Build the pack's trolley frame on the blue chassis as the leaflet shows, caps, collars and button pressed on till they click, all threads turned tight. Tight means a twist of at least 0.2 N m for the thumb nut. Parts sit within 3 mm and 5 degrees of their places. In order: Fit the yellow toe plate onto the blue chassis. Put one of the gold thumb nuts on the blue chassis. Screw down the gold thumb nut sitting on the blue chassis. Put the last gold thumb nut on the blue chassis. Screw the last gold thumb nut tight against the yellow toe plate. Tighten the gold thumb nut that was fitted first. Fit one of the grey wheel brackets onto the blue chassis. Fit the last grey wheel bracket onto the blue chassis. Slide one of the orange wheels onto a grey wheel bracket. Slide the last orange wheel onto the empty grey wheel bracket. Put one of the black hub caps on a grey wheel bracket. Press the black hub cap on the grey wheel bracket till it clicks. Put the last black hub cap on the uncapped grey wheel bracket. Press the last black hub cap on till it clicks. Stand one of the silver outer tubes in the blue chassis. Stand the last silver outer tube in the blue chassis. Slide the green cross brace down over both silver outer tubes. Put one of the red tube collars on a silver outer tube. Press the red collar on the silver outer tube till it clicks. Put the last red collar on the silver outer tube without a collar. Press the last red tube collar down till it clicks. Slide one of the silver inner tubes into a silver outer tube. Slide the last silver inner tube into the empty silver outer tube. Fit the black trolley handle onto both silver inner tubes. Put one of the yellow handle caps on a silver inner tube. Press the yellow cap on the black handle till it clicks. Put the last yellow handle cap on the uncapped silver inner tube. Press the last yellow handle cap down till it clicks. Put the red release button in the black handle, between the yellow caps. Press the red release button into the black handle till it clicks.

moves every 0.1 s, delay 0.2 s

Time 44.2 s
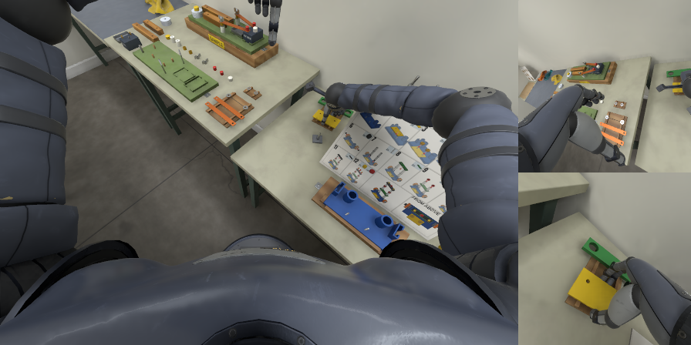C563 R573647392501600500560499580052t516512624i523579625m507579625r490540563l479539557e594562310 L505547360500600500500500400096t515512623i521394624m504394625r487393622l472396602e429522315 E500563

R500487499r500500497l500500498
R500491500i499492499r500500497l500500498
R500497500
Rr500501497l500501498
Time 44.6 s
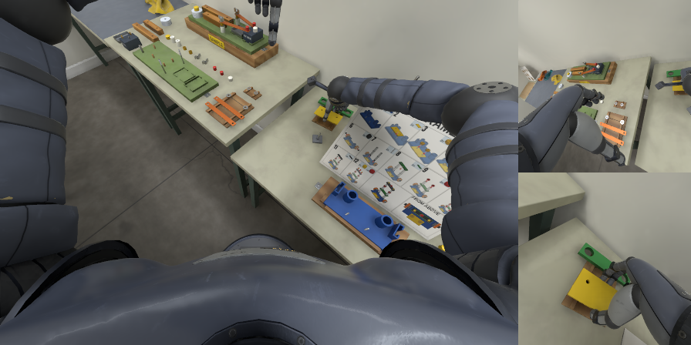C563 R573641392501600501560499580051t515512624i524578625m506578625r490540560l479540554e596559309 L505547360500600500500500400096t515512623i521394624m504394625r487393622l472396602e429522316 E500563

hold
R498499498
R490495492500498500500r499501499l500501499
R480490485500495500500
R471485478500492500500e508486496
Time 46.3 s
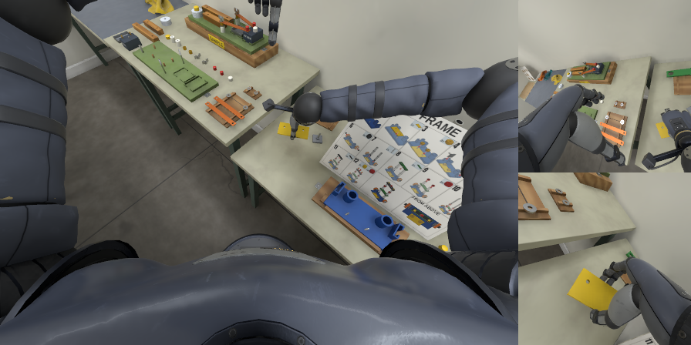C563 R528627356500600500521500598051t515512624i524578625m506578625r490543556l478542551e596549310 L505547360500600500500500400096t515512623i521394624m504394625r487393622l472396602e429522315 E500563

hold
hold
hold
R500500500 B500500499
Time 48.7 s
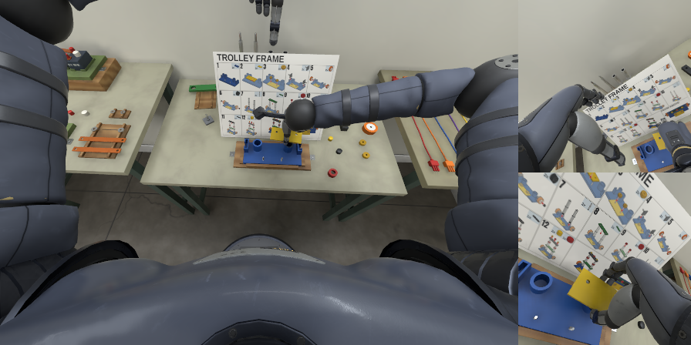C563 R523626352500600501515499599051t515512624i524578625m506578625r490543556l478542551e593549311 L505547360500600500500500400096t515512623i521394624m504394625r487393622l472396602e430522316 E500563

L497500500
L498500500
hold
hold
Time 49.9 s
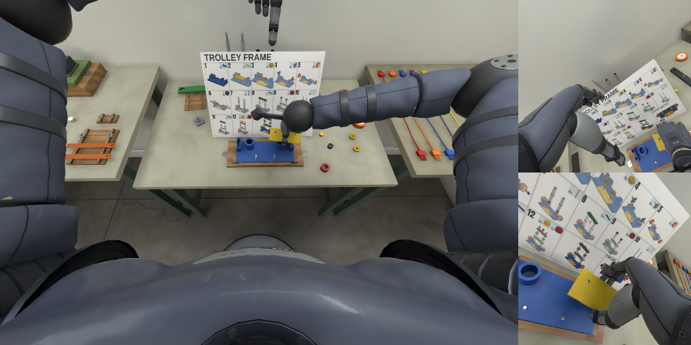C563 R520626350500600501514499599051t515512624i524578625m506578625r490543556l478542551e592550312 L505547360500600500500500400096t515512623i521394624m504394625r487393622l472396602e429522315 E500563

R471522479499492501500e479515507
R482521486498495502500e485512504
R492513493e494509501
Re499504500
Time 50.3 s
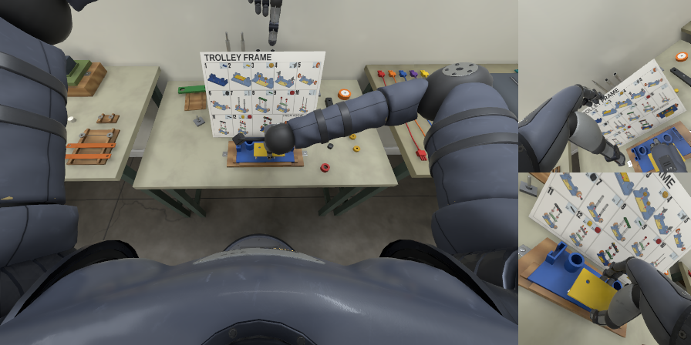C563 R507634340501600502500498600051t515512624i524578625m506578625r490543556l478542551e582556316 L505547360500600500500500400096t515512623i521394624m504394625r487393622l472396602e430522316 E500563

hold
hold
R500500500
R500502500
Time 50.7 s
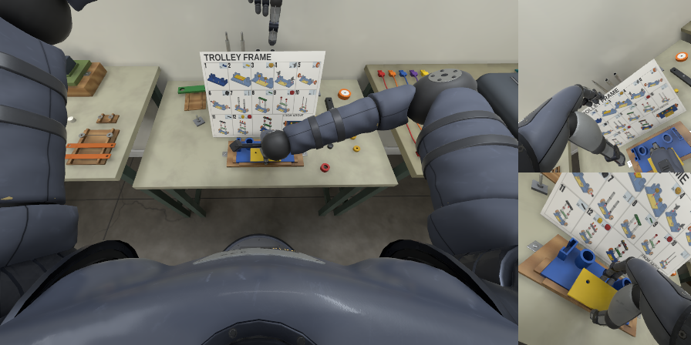C563 R504637338500600500498500600051t515512624i524578625m506578625r490543556l478542551e580558316 L505547360500600500500500400096t515512623i521394624m504394625r487393622l472396602e429522316 E500563

R500504500
R500503500
R500502500
R500503500
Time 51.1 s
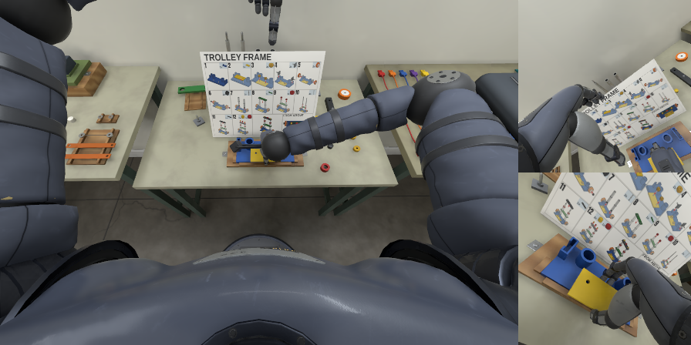C563 R504638338499600500498500600051t515512624i524578625m506578625r490543556l478542551e580558316 L505547360500600500500500400096t515512623i521394624m504394625r487393622l472396602e429522315 E500563

R500505499
R501506499
R501506500
R500505500i499492499m501492499
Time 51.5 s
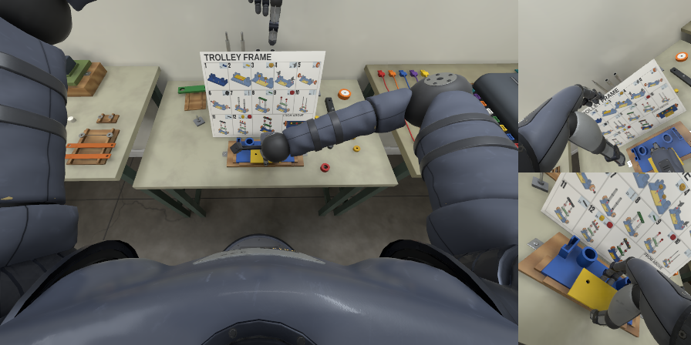C563 R504639338499600500498500600051t515512624i524578625m506578625r490543556l478542551e580560316 L505547360500600500500500400096t515512623i521394624m504394625r487393622l472396602e429522316 E500563

R500505500
R500505500
R500506500
R500506500
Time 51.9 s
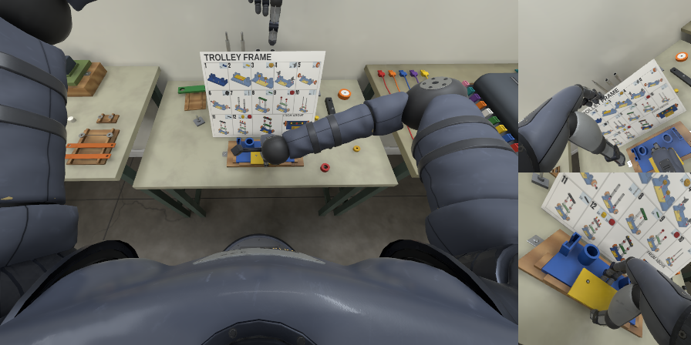C563 R505642338500600500498500600051t515512624i523578625m507578626r490543556l478542551e580561316 L505547360500600500500500400096t515512623i521394624m504394625r487393622l472396602e429522315 E500563

hold
R500501500
hold
hold
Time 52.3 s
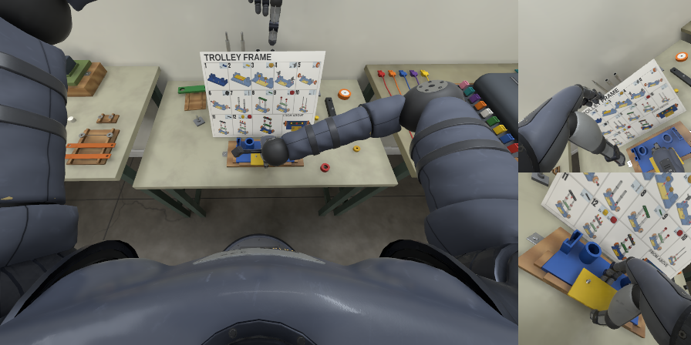C563 R505644338499600501498499600051t515512624i523578625m507578626r490543556l478542551e580563316 L505547360500600500500500400096t515512623i521394624m504394625r487393622l472396602e429522316 E500563

Rt500510499i499495499m500495499
Rt500502500i500499500m500499500
Rt500499500i500501500m500501500
R500501500499501500500t500498500i500503500m500503500
Rt500497500i500504500m500504500
R500499500t500495500i500507500m500508500r500499501l500500501
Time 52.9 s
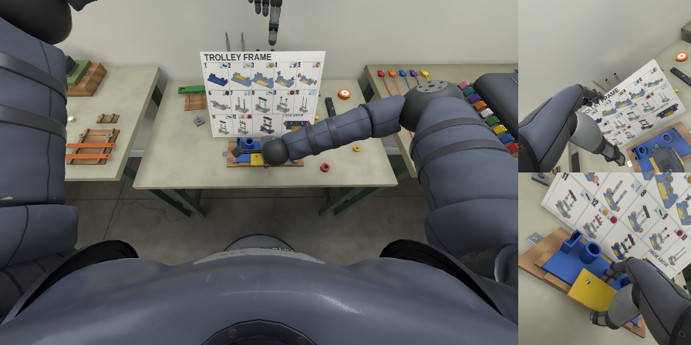C563 R505644338500600501498499600053t515510624i523578625m507578625r490543556l478542551e579563316 L505547360500600500500500400096t515512623i521394624m504394625r487393622l472396602e429522316 E500563

R500490500t500494500i500508500m500512500r500498504l501498503e501492501
R500481500t500498500r500499503l501497504e502484502
R500477500500499500500m499503500r500498506l501497504
R500479500r500499504l500499505
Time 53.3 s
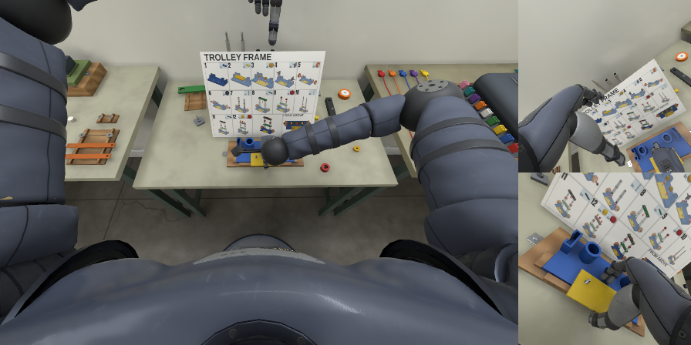C563 R504643338500600500499500600066t515505624i523585625m507586625r490542557l478541552e579562316 L505547360500600500500500400096t515512623i521394624m504394625r487393622l472396602e429522315 E500563

R500487500500499500500r500500504l500501503
Rm500499500r500501503l500501503
Rr500500502
Rr500500502
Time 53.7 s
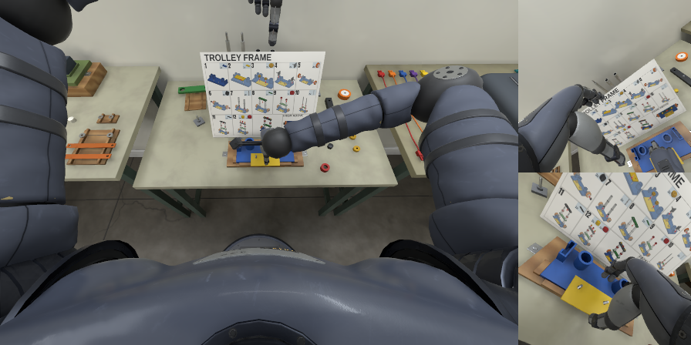C563 R505635338500600500498500600069t515505624i523588625m506589625r490541563l478539558e581556316 L505547360500600500500500400096t515512623i521394624m504394625r487393622l472396602e429522316 E500563

Rr500499501 B501500500
Rr500499501 B510500500
B524500500
B535500500
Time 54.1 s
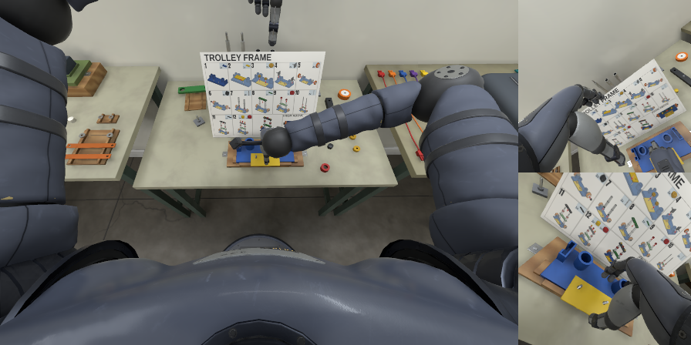C563 R505634338500600500497500600068t515505624i523588625m506589625r490541565l478539559e581556316 L505547360500600500500500400096t515512623i521394624m504394625r487393622l472396602e429522316 E500563

B535500500
R500501502 B525500500
hold
hold
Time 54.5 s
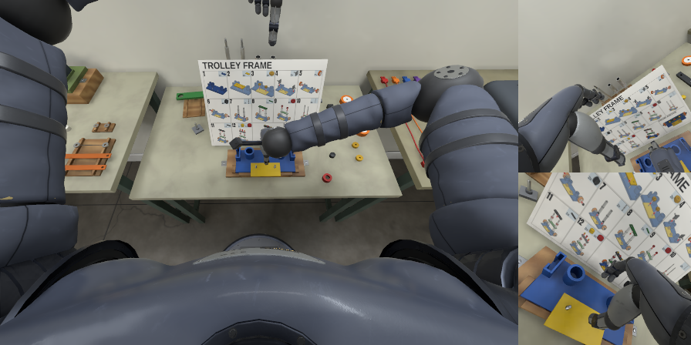C563 R505635338499600500497500600068t515505624i523588625m506589625r490540566l478539559e581556318 L505547360500600500500500400096t515512623i521394624m504394625r487393622l472396602e429522317 E500563

hold
hold
hold
hold
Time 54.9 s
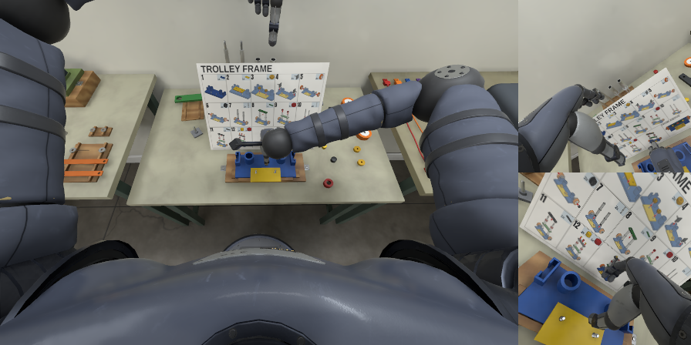C563 R504634337499600500497500600068t515505624i523588625m506589625r490540566l478539559e581556316 L505547359500600500500500400096t515512623i521394624m504394625r487393622l472396602e429522315 E500563

hold
hold
hold
hold
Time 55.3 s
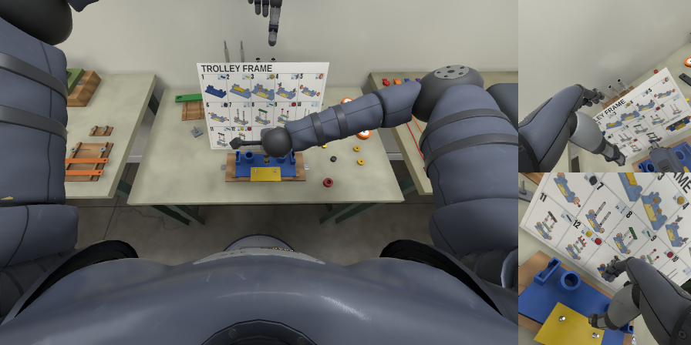C564 R505635338500600499497501600068t515505624i523588625m506589625r490540566l478539559e581556315 L505548360500600500500500400096t515512623i521394624m504394625r487393622l472396602e429522314 E500563

R511496505498497500500t500508500i500493500m500493500
R523491509496494500500t500513500i500488500m500488500
R536487511495491501500t500512500i500488500m500488500
R543487511494488501500t500503500i500499500m500499500e546477477 Le500500500
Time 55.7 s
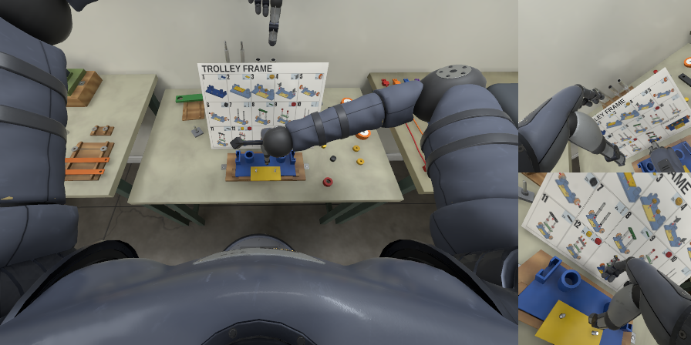C563 R505634338500600499497500600068t515505624i523588625m506589625r490540566l478539559e583555316 L505547360500600500500500400096t515512623i521394624m504394625r487393622l472396602e429522316 E500563

R547490511494488501500t501507499i500497499m500497499r500500498l500500498e544478473
R548494512495488501500t500498500i500499500m500499500r500500501l501500500e540485471
R548498511496488501500t500504500i500495500m500495500r500500499e537488470
R549500510498488501500t500499501i500499501m500498501r500500501l500500501e531491471
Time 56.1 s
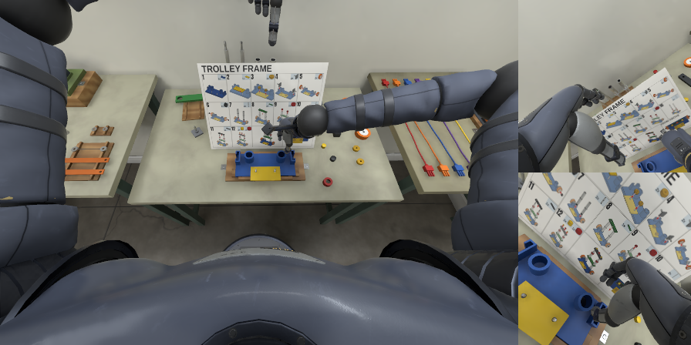C563 R521629343500600492482508598047t515516624i523578625m506579625r490540566l478539559e601547307 L505547360500600500500500400096t515512623i521394624m504394625r487393622l472396602e429522316 E500563

R549503508499488502500t500505500i500499500m500499500e528493471
R548505507500488502500t500499500e525502471
R548506508501489501500t500499500e523508472
R549509507501488501500
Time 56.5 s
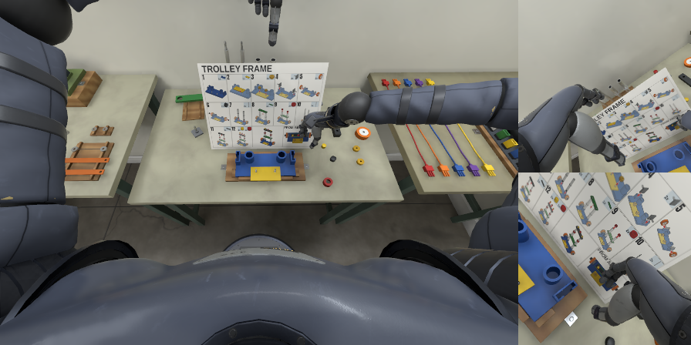C563 R545629347499599486463513592041t515519625i523575626m506575626r490540566l479539559e616543293 L505547360500600500500500400096t515512623i521394624m504394625r487393622l472396602e429522316 E500563

R549510506503488501500
R548511504504489501500
R548510504504489501500
R547512503505489500500
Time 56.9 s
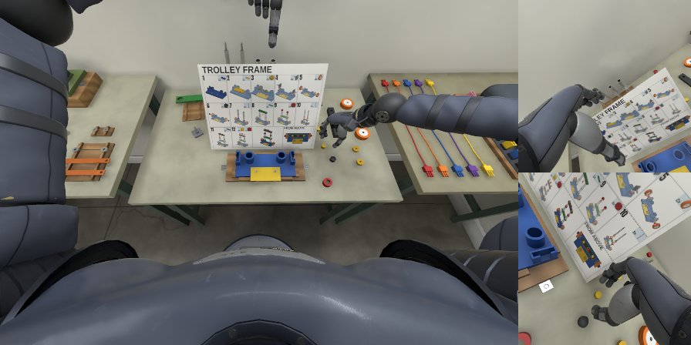C563 R566633351499599488447510584041t515519624i523575625m506575625r490540566l478539559e625546282 L505548360500600500500500400096t515512623i521394624m504394625r487393622l472396602e429522316 E500563

R546513503505489500500
R543512502505490499500
R534510501505492499500
R523507500504495500500
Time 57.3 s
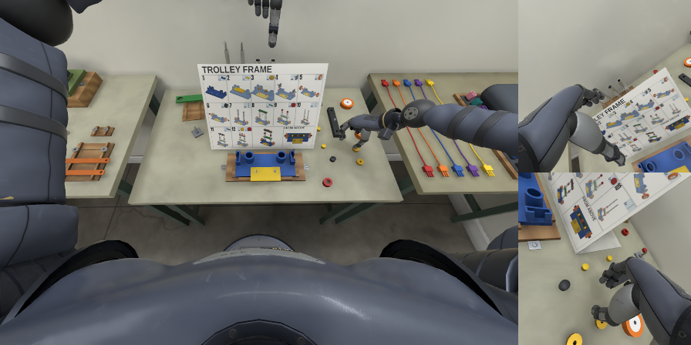C563 R586638353499600495435504576041t515519624i523575625m506575625r490540566l478539559e629552273 L505548360500600500500500400096t515512623i521394624m504394625r487393622l472396602e429522316 E500563

R511503500
hold
R499500500500499499500
hold
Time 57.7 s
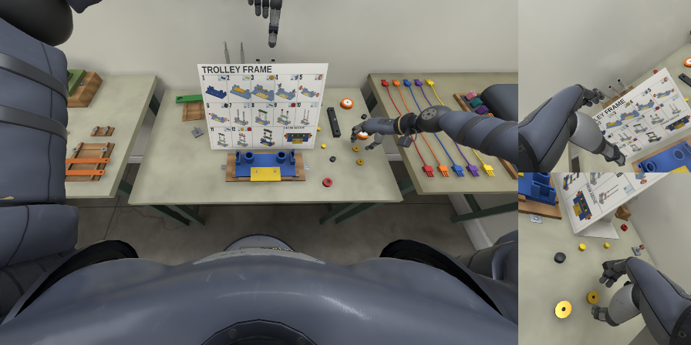C563 R597641353499600500429500571041t515519624i523575625m506575625r490540566l478539559e631556270 L505548360500600500500500400096t515512623i521394624m504394625r487393622l472396602e429522316 E500563

R500501500
R500509500 L500500500
R499517500
R499520500
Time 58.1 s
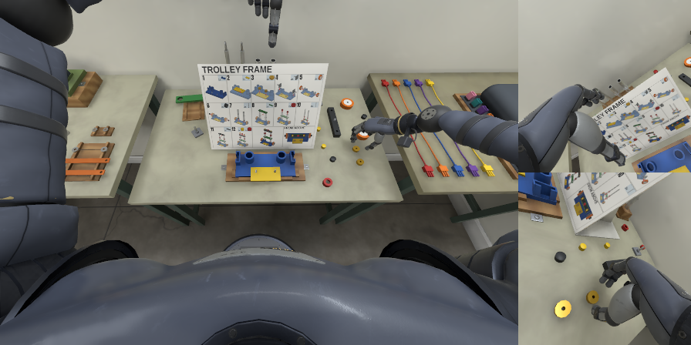C563 R597642353500600500429500570041t515519624i523575625m506575625r490540566l478539559e631556270 L505548360500600500500500400096t515512623i521394624m504394625r487393622l472396602e429522316 E500563

R500518501
R500511500
hold
hold
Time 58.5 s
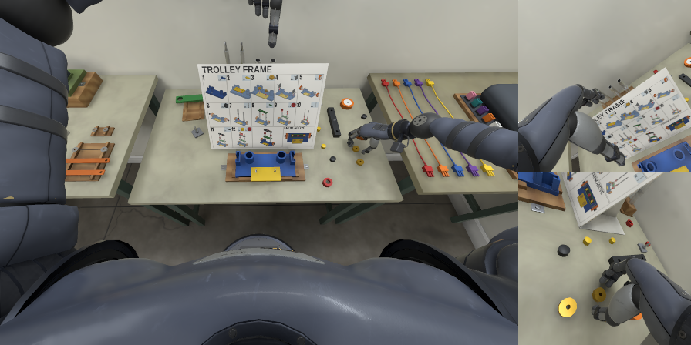C563 R597649353500600500428500570041t515519624i523575625m506575625r490540566l478539559e629560272 L505548360500600500500500400096t515512623i521394624m504394625r487393622l472396602e429522316 E500563

Rt500504500i500496500m500496500
Rt500505500m500495500
Rt500505500i500496500
Rt500505500i500496500m500495500
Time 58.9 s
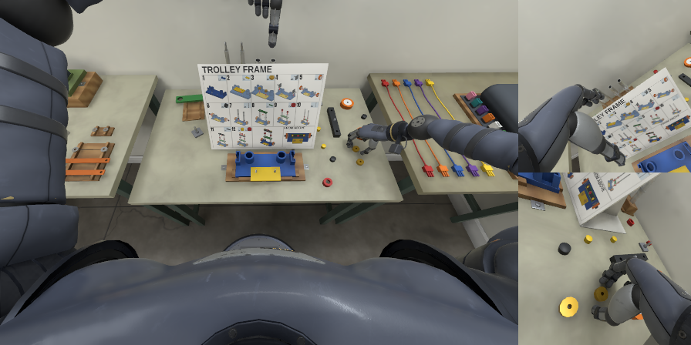C563 R597650353500600500428500570038t515520625i523573625m506573625r490540566l478539559e629560273 L505548360500600500500500400096t515512623i521394624m504394625r487393622l472396602e429522316 E500563

Rt500504500i500496500m500495500
Rt500504500i500496500m500495500
Rt500505500i500496500m500495500
Rt500505500i500496500m500495500
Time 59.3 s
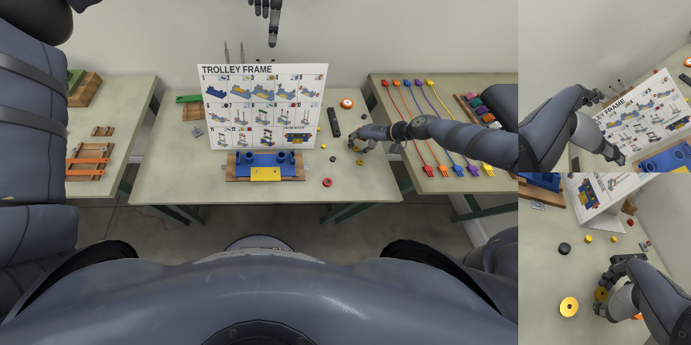C563 R597650353500600500428500570027t515526625i523568625m506567625r490540566l478539559e629560273 L505548360500600500500500400096t515512623i521394624m504394625r487393622l472396602e429522316 E500563

Rt500505500i500496500m500495500
Rt500502499i500499500m500499500
Rt500508497i500497499m500498498r500500499l501500499
Rt501514496i499495498m500495497r500500497l501500497
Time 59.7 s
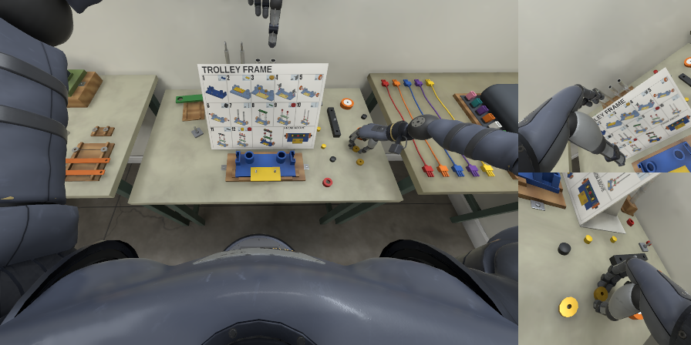C563 R597650353500600500429500570021t515528625i524564626m506563626r490540566l478539559e629560273 L505548360500600500500500400096t515512623i521394624m504394625r487393622l472396602e429522316 E500563

R499499500t501515496i499494498m500494497
R499493500i499493498m500493497r500500497e501493501
R500487500r500500497l501500498
R500485500l501500498
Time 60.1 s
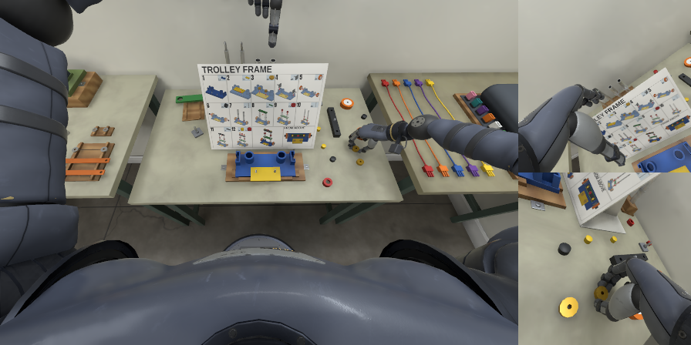C563 R597650353500600500428500570019t515530624i523565625m506563625r490540563l479539557e629560273 L505548360500600500500500400096t515512623i521394624m504394625r487393622l472396602e429522316 E500563

R500487499m499493498r500500497l500500498
R500492500r500500497l500500498
hold
Rr500501498l500501498
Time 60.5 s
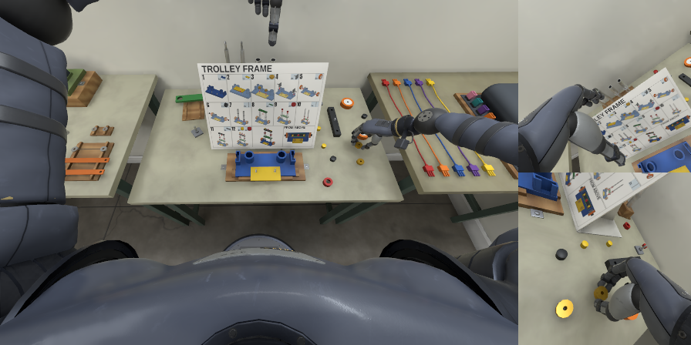C563 R597643353500600500429500570018t515530624i524565625m506563625r491540560l479539554e630556271 L505547360500600500500500400096t515512623i521394624m504394625r487393622l472396602e429522316 E500563

hold
R500498498501499500500
R501492489505496502500r499501499l500501499
R502484478510493504500
R503478469515492504500
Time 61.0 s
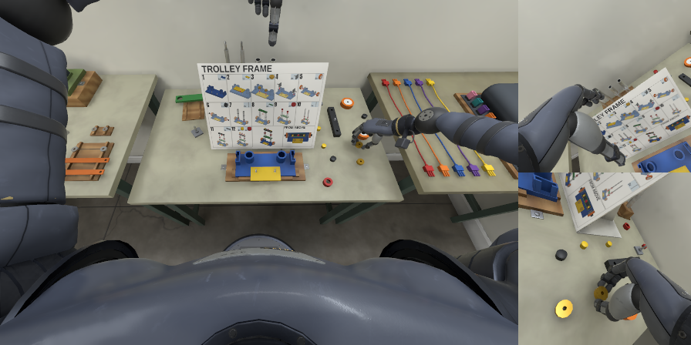C563 R597643353500600500428500570018t515530624i524565625m506562625r491540558l479540552e630556271 L505547360500600500500500400096t515512623i521394624m504394625r487393622l472396602e429522316 E500563

R503474465517493503500r500501499l500501499
R501473462517495501500
R498473461517497498500
R493476462517499494500r500502499
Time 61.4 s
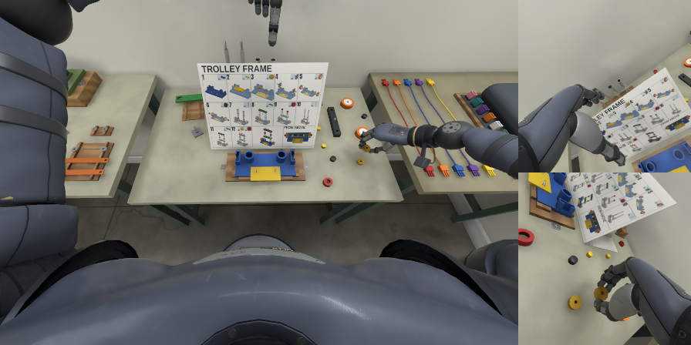C563 R598634342494598520422483560018t515530624i524565625m506562625r490541557l478541552e636553252 L505547360500600500500500400096t515512623i521394624m504394625r487393622l472396602e429522316 E500563

R487482464515500491500
R473494469509497492500
R461504477503493494500
R458509488498491497500e502497518
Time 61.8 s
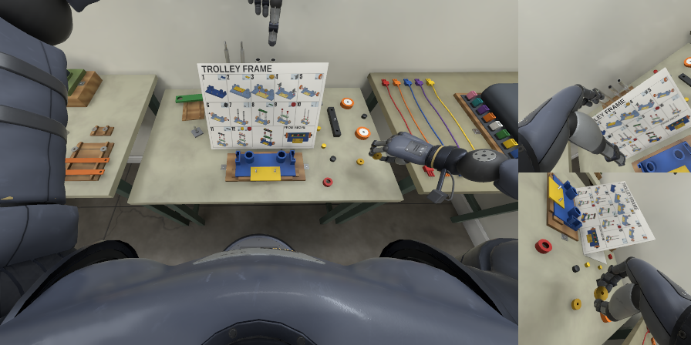C563 R597625328500591542419475553018t515530624i524565625m506562625r490543556l478542551e637546229 L505547360500600500500500400096t515512623i521394624m504394625r487393622l472396602e429522316 E500563

R460512496495491500500
R460512500493491501500
R454513501490490502500
R450512504489491502500
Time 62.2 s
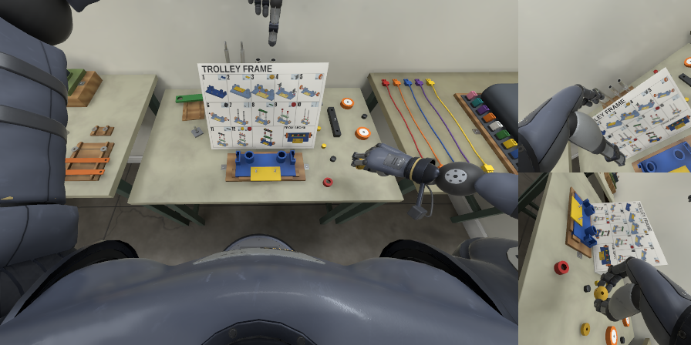C563 R579627320501590544412480543018t515530624i524565625m506562625r490543556l478542551e637545234 L505548360500600500500500400096t515512623i521394624m504394625r487393622l472396602e429522315 E500563

R448511506488492501500
R446509506488492500500
R446507506488493500500
R446505507489494499500
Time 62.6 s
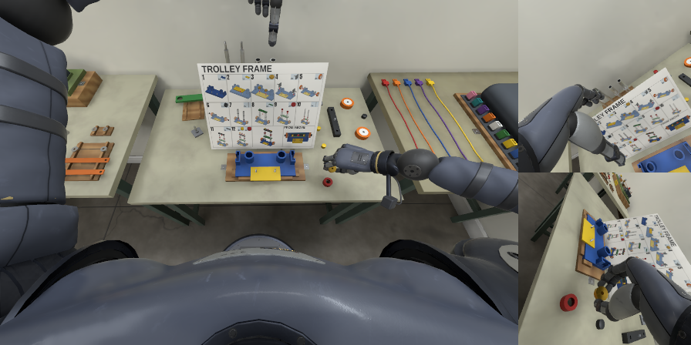C563 R558633320494596529407484533018t515530624i524565625m506562625r490543556l478542551e636558251 L505547360500600500500500400096t515512623i521394624m504394625r487393622l472396602e429522316 E500563

R446503507489495499500
R446502507490497498500
R448501506491498497500
R455499506492498497500
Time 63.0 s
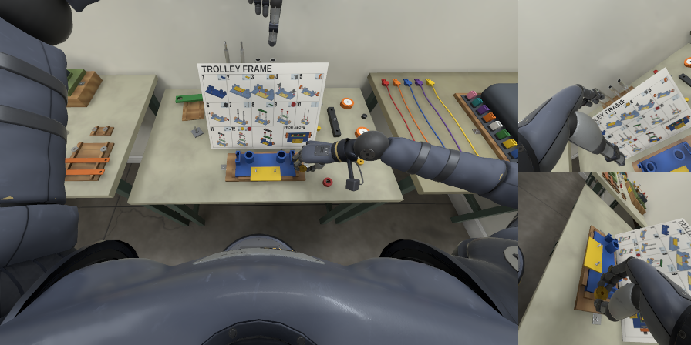C563 R534636323493599511404491526018t515530624i524565625m506562625r490543556l478542551e626572272 L505547360500600500500500400096t515512623i521394624m504394625r487393622l472396602e429522316 E500563

R469499504495499498500
R482499502497500499500
R493500500
hold
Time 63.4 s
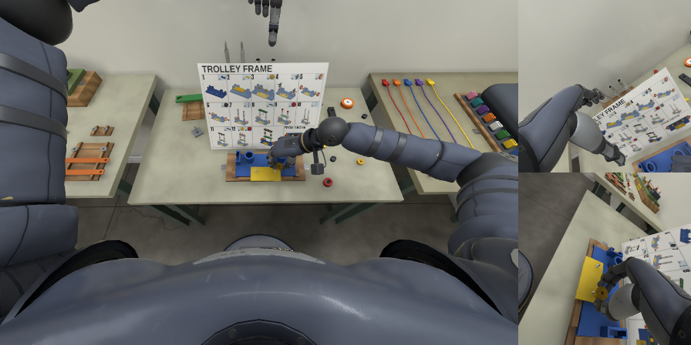C563 R515636325498600499403498524018t515530624i524565625m506562625r490543556l478542551e612580288 L505548360500600500500500400096t515512623i521394624m504394625r487393622l472396602e430522315 E500563

hold
R500499500
hold
hold
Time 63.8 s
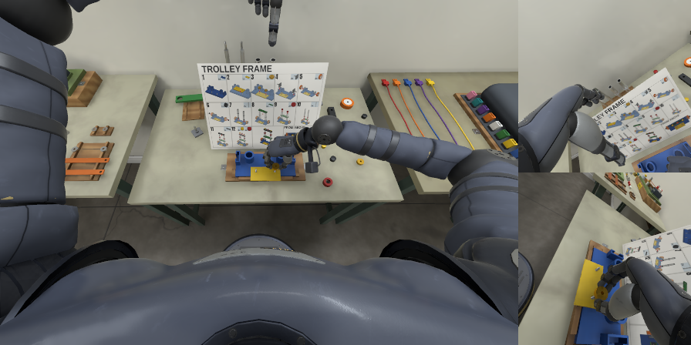C563 R513636325498600498403498525018t515530624i524565625m506562625r490543556l478542551e611581290 L505547360500600500500500400096t515512623i521394624m504394625r487393622l472396602e429522316 E500563

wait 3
R500502500
R500504501501500500500
Ri499492498
R500502500
R500503499
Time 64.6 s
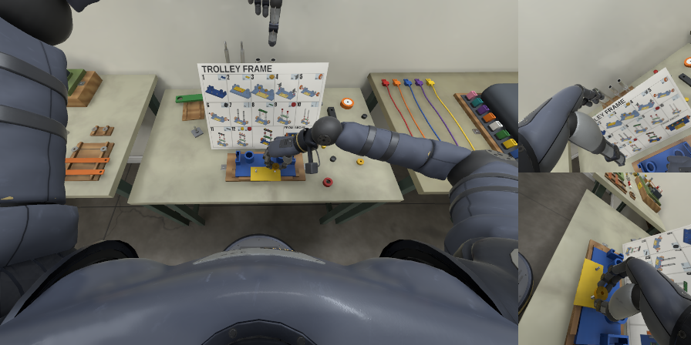C563 R513637325498600499403498525018t515530624i524565625m506562625r490543556l478542551e611581290 L505547360500600500500500400096t515512623i521394624m504394625r487393622l472396602e429522316 E500563

R500505499
R500506500
R500506500
R500505500
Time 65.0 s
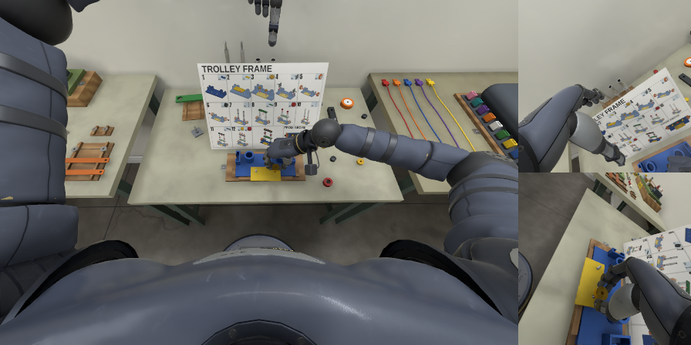C563 R513638325498600499403498525018t515530624i524564625m506562625r490543556l478542551e610582289 L505547360500600500500500400096t515512623i521394624m504394625r487393622l472396602e429522316 E500563

R500505500
R500505500
R500505500
hold
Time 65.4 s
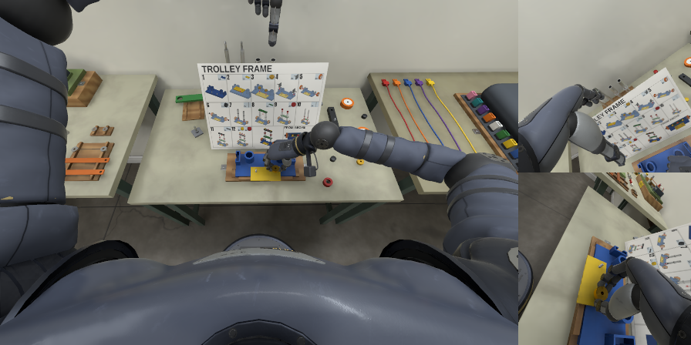C563 R513641325498600499403498525018t515530624i524564625m506562625r490543556l478542551e610583289 L505547360500600500500500400096t515512623i521394624m504394625r487393622l472396602e429522316 E500563

R500501499
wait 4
R500501499
hold
hold
R499501499501500498500
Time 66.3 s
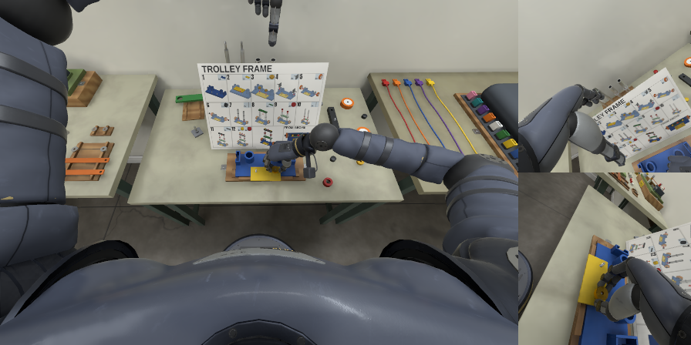C563 R513642325498600499403498525018t515530624i524564625m506562625r490543556l478542551e610583289 L505547360500600500500500400096t515512623i521394624m504394625r487393622l472396602e429522316 E500563

R499501499501501497500t501511497m501495498
R499501499500507498500
R500501499500516500500
R500501499500527500500t502511497i498494498m500496498
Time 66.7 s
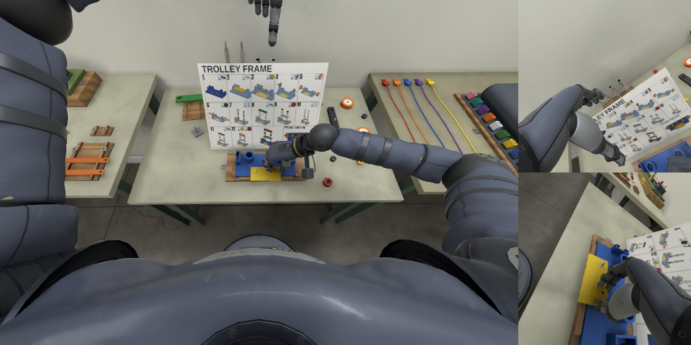C563 R513642325500600500404500527018t515530624i524564625m506562625r490543556l478542551e609583289 L505548360500600500500500400096t515512623i521394624m504394625r487393622l472396602e429522316 E500563

R500501499500536500500
R500501499500541500500
R500501500500541500500t502509498i499495499
R500501500501533500500t501503500i500498500m500498500
